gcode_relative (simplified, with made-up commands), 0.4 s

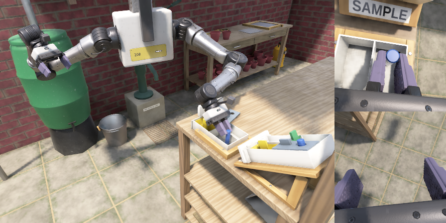R 273 -447 307, 49 42 -76, 68 -73 4, 94. L 677 151 79, 72 19 -66, 24 -97 -1, 17. Base. Camera 1256 -259 624, -81 24 -54, 32 95 -6

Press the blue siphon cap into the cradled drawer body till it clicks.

T2 G91 G1 X0.2 Y0.3 Z-9.0 A0.0 B0.0 C0.0 S0.3
